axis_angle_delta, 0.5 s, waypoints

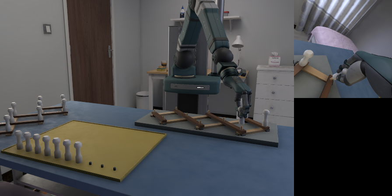R 580 292 875, 12 6 -99, 88 46 13, 3, tips 15 35 124, 24 52 126, 7 55 125. Base. Camera 1497 228 1127, -93 -29 -22, -30 95 -1

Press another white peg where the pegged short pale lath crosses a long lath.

position: 0.1 0.1 -0.9; rotation: -0.46 0.80 -0.40 0.2; gripper: 0.0; thumb: 0.2 1.4 -0.4; index: -0.2 -0.5 -0.2; middle: -0.1 -0.7 -0.3
base: 0.0 0.0 0.0
